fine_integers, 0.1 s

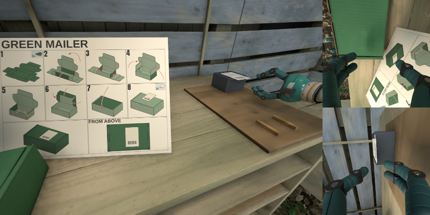R 534 -575 880, 99 -1 -14, -14 0 -99, 30, tips 0 -24 145, 12 23 147, -12 23 147. L 431 185 953, 9 0 -100, 100 2 9, 78, tips 0 48 146, 12 -47 147, -12 -47 147. Base. Head -20 30. Camera 194 -32 1059, 81 -30 -50, -34 -94 0
53369,-57483,88031,-13091,13194,-11474,3015,0,-2435,14544,1152,2273,14679,-1151,2307,14681,43138,18516,95314,21464,22006,1023,7750,0,4800,14552,1151,-4668,14677,-1152,-4652,14654,0,0,0,-3493,5258

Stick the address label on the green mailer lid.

53296,-57372,88144,-13073,13204,-11500,3061,0,-2445,14551,1152,2297,14712,-1151,2323,14675,43077,18651,95316,21451,21996,1012,7783,0,4824,14550,1151,-4662,14672,-1152,-4688,14654,883,-1644,7,-3490,5259
